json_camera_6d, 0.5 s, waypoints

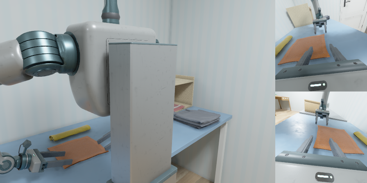R -193 297 1073, -74 42 -52, -64 -22 74, 73. L -351 324 940, 69 16 70, 67 22 -71, 75. Base. Camera 563, 1 -98 -22
{"right": {"position": [-0.193, 0.297, 1.073], "rotation": [-0.202, -0.880, -0.430, -0.636, -0.216, 0.740], "gripper": 0.073}, "left": {"position": [-0.351, 0.324, 0.940], "rotation": [0.269, -0.962, -0.043, 0.667, 0.219, -0.713], "gripper": 0.075}, "base": [0.000, 0.000, 0.000]}

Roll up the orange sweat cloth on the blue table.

{"right": {"position": [-0.193, 0.313, 1.077], "rotation": [-0.209, -0.882, -0.422, -0.635, -0.206, 0.745], "gripper": 0.073}, "left": {"position": [-0.351, 0.341, 0.943], "rotation": [0.263, -0.964, -0.033, 0.672, 0.207, -0.711], "gripper": 0.075}, "base": [0.000, 0.000, 0.000]}
